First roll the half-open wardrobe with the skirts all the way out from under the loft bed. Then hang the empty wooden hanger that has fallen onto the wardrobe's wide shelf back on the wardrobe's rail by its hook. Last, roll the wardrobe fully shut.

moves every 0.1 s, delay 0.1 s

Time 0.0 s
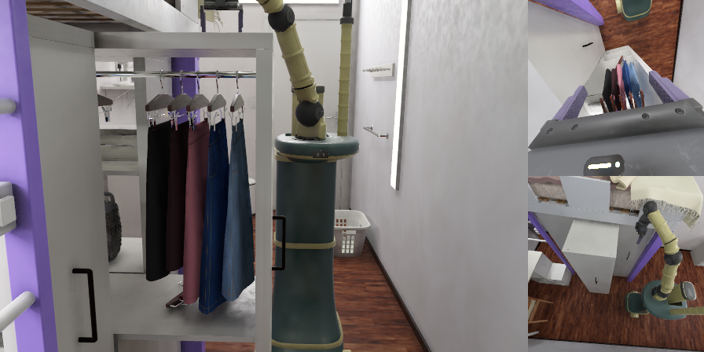C512 R467464649501600500600499495110e518443694

hold
R505501499499500499500
R512502497497500499495
R524504494495500498500
R535506490493500496494
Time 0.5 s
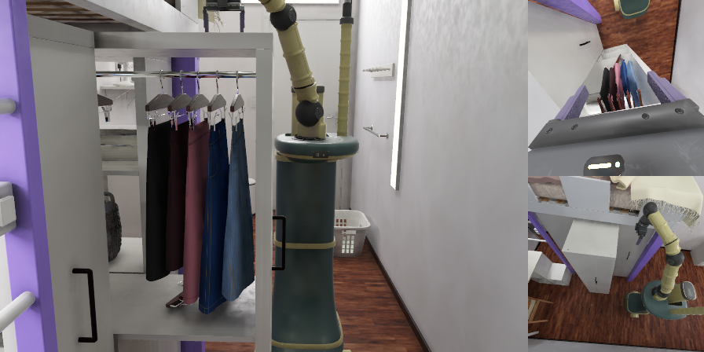C512 R470465648502600497600498495105e520442695

R543509487490501495500
R548512484488503494495
R551515482488504493500
R550518480488504493493
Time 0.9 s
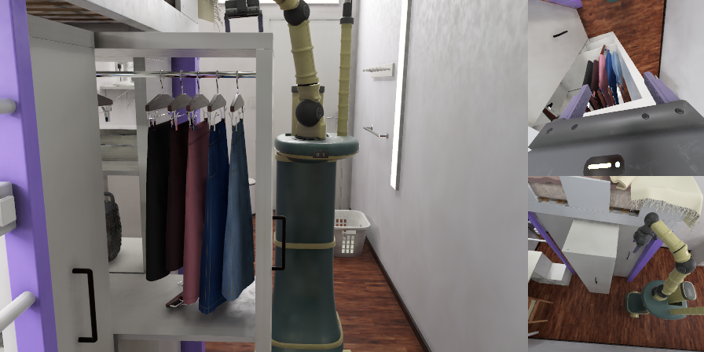C512 R489470642509598482599489493094e533437705

R548521478488505492500
R546523477489506492494
R543525476491507492500
R541528475492507491494
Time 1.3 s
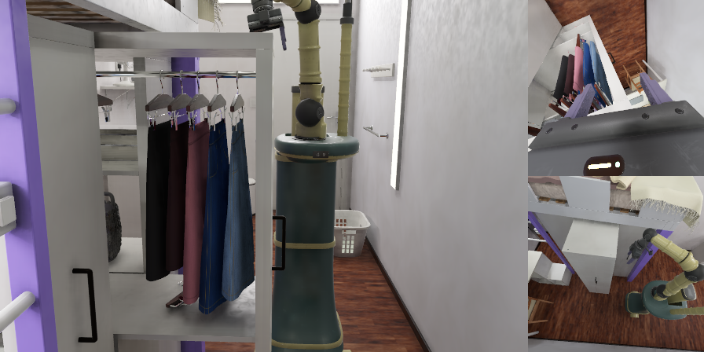C512 R509480632517592465597477487081e544435714

R538530474492507491500
R536533474493508492493
R532535474495508493500
R529537473496507494494
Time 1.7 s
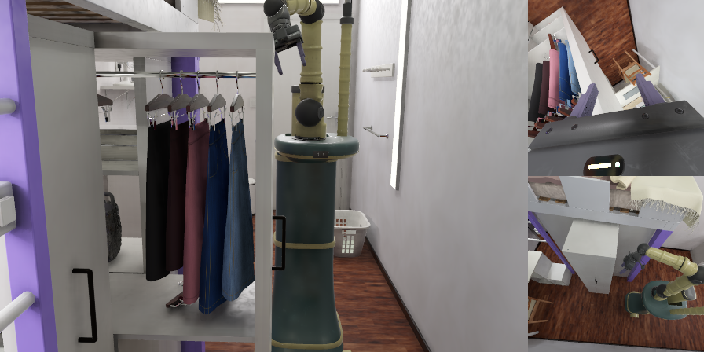C512 R525493621523586454591464479068e548434716

R526540472497507494500
R522541472498507495493
R519543473499507497500
R517545473499507499494
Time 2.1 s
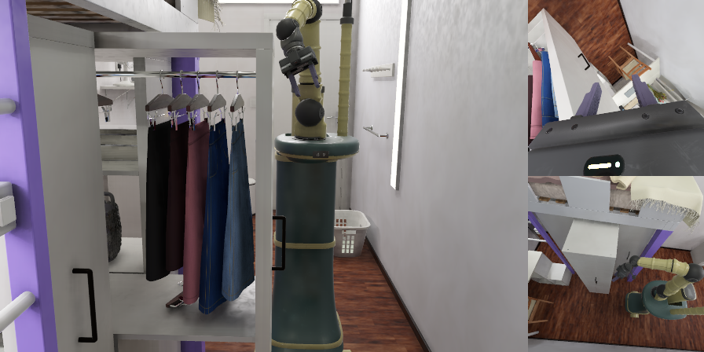C512 R536511609524582448585456471055e545435710

R514546473499507500500
R511547473499506501494
R507548474499505504500
R505549475499505506493
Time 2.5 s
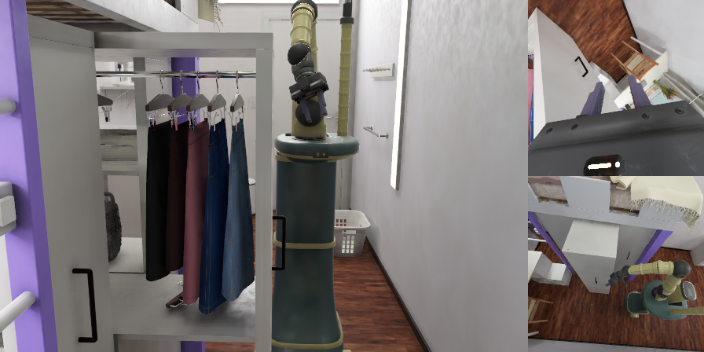C512 R541531598518582446582457463043e539438696

R503549475499504507500
R501550476498504509500
R498551477498504511500
R497551478498504511500
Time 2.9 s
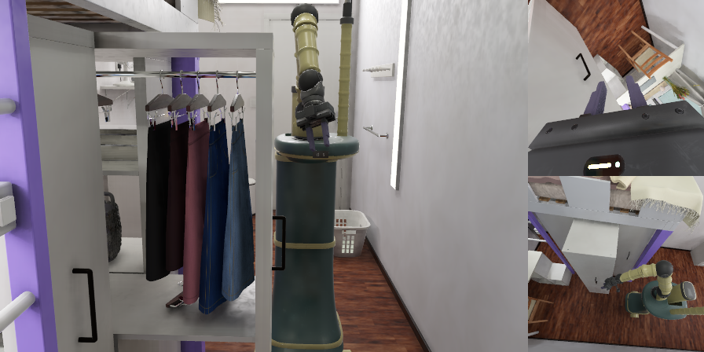C512 R541552588505583444584467458036e538446676

R495549480497506513500
R492547483496508515500
R492543485495510515500
R491539487495511515500
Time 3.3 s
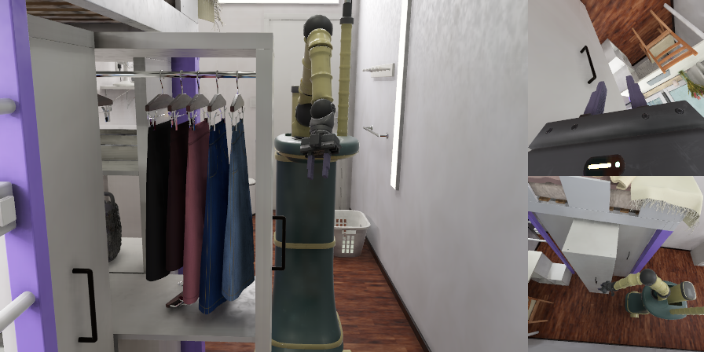C512 R538572580483579442585481451036e547458657

R490536489495511515500
R490534491494511515500
R489535492493512514500
R488536493493512514500
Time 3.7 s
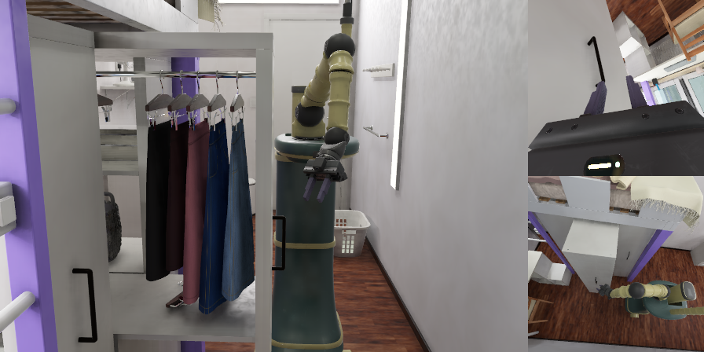C512 R534587576457568441578494438036e564474643

R488536494493511512500
R489534495493510510500
R491528497495508507500
R493521498496505505500
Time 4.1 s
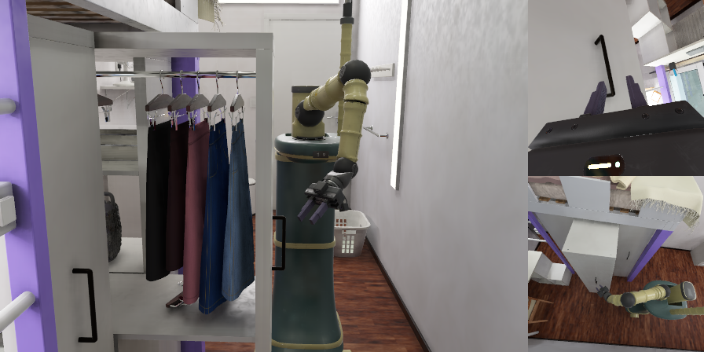C512 R529601574438554443567500426036e576495634

R496512499498503503500
hold
hold
R499500500
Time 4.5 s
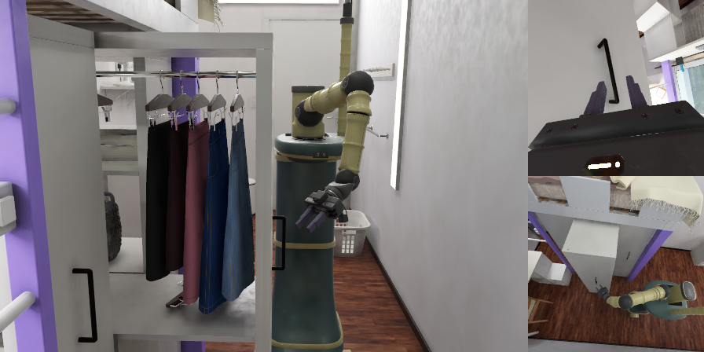C512 R528606573434550444564501424036e578504631

R493502497
R486504494
R479506491
R476506488
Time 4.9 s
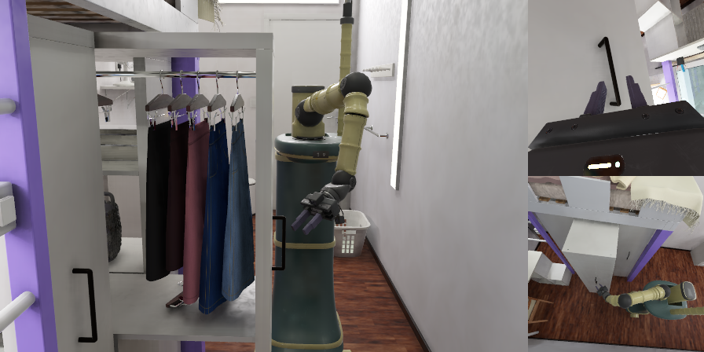C512 R524607571434550445564501424036e576505630

R476504487
R480502487
R484501488499500500500
R488500491
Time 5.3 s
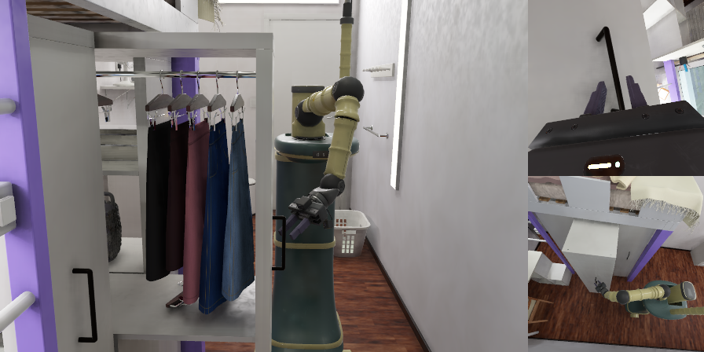C512 R514609566434550444564501424036e570509628

R494500495
R498499498
hold
R500499500500500500464
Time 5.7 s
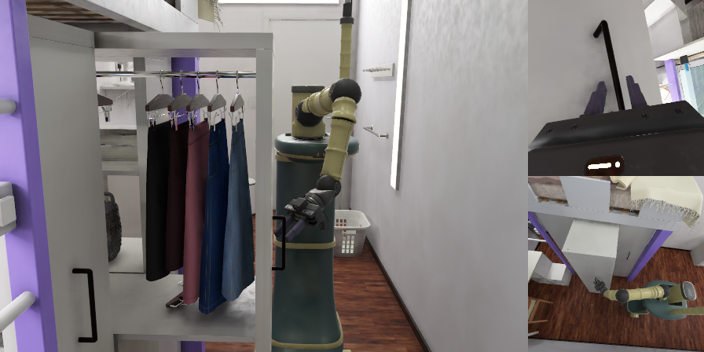C512 R512609564434550444564500424036e567510627

hold
hold
hold
hold
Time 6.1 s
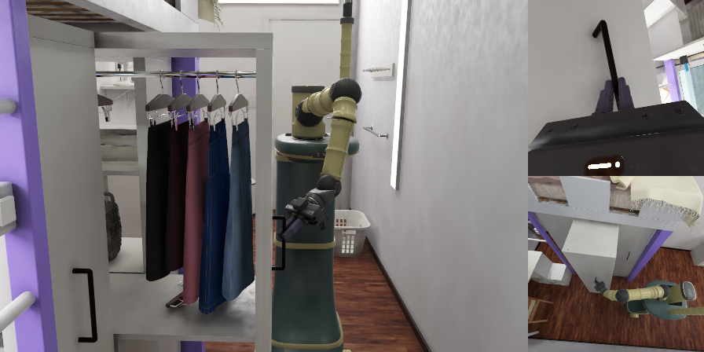C512 R512609564434550444565500424011e567510627

hold
hold
hold
hold
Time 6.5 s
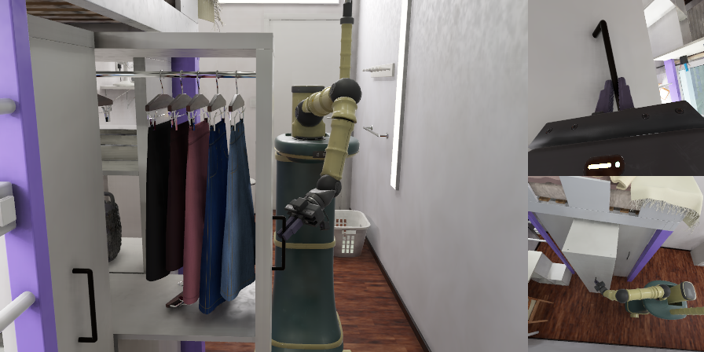C512 R512609564434550444565500424011e567510627

R501500501
R506500501
R513500501
R522500501
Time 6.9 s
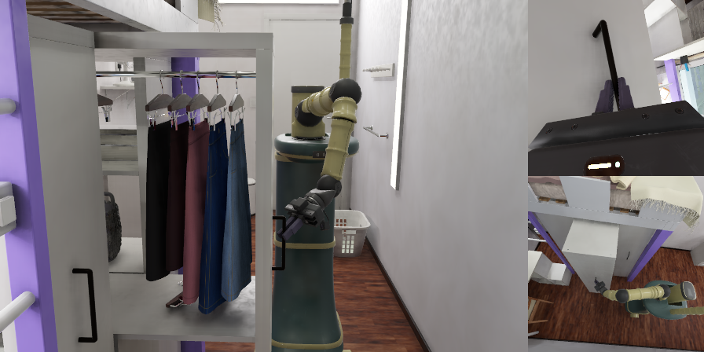C512 R512609564433550445564500423011e568510627

R534500500
R544500500
R552500500
R557499500
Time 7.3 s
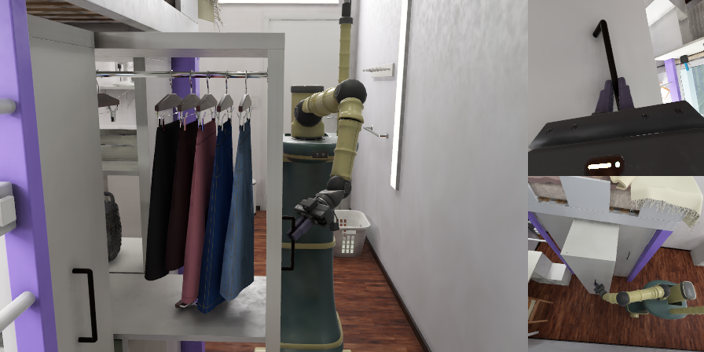C512 R521609563432549445563501422011e573511628

R561499500
R563499500
R565499500
R566499500
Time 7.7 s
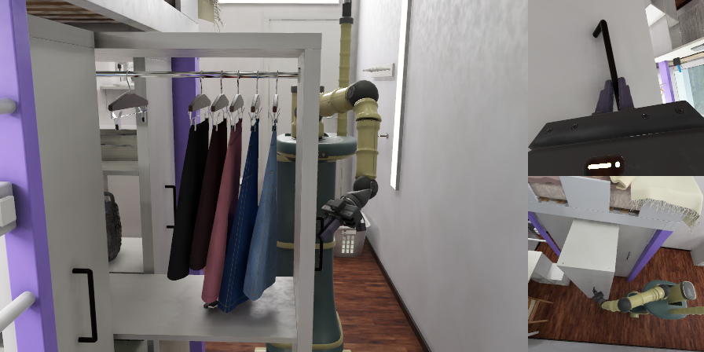C512 R542609562432549445563501423011e583512631

R565499501
R563499501
R557499501
R550498502
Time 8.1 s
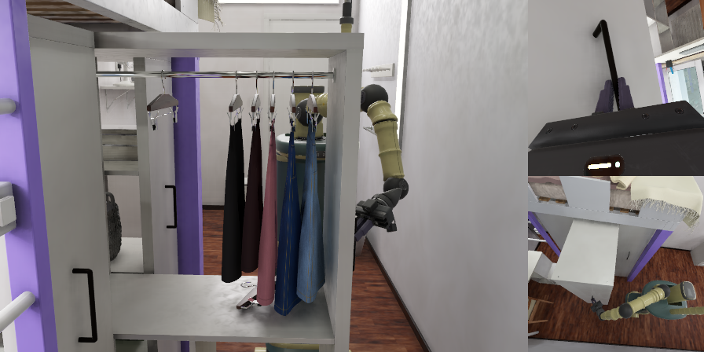C512 R565609561433549445564501423011e592515634

R542498502
R536498502500500499500
R529498503
R524498503
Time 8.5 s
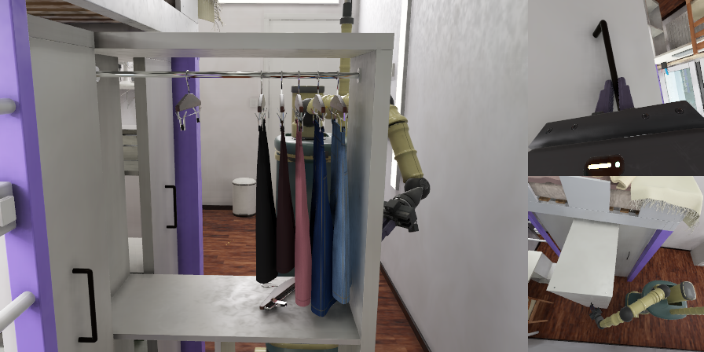C512 R581609560433549444564501423011e597519636

R519498503
R515498503
R513498503
R513498503
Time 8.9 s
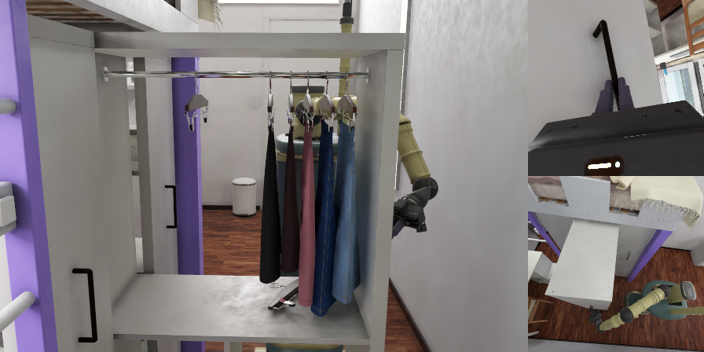C512 R586609560433549445564500423011e599522637

R513498503
R514498503
R515498503
R515498503
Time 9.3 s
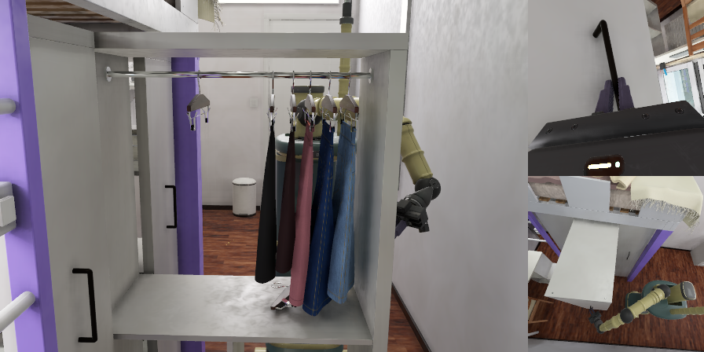C512 R588609559433549445564500423011e600523637

R515498503
R515498503
R514498503
R514498503
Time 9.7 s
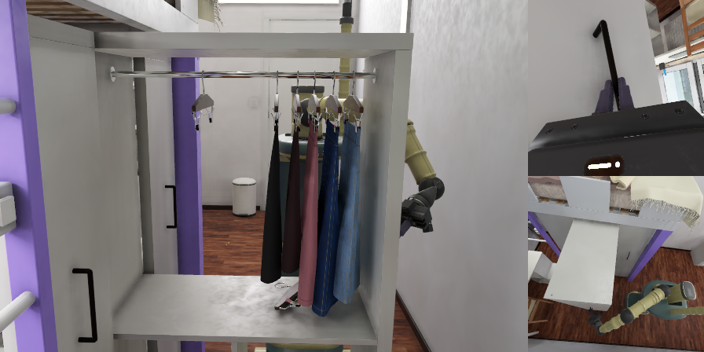C512 R591609559433549445564500423011e601524638

R512498504
hold
hold
hold
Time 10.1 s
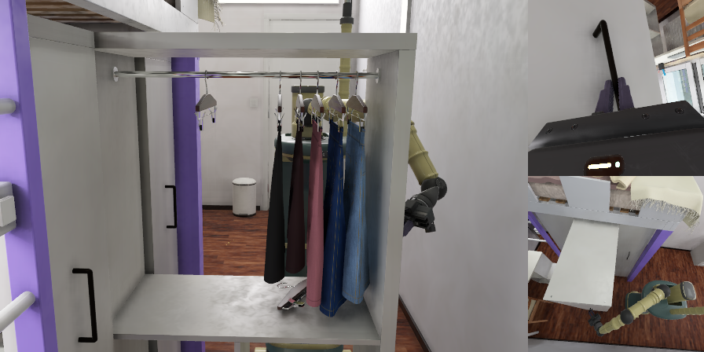C512 R592609559433549445564500423011e601525638

hold
hold
hold
R508498504
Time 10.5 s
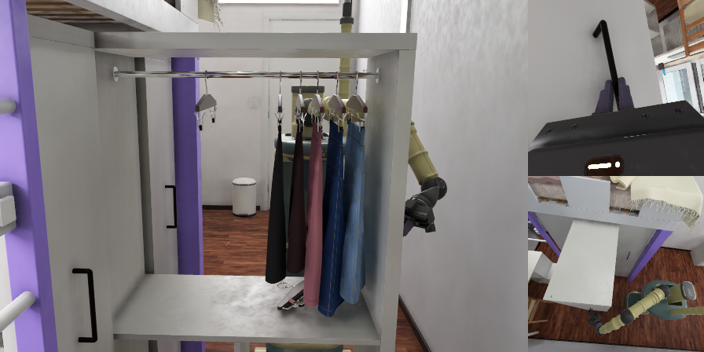C512 R592609559433549444564500423011e601525638

R510498504
R512498504
R514498503
R515498503
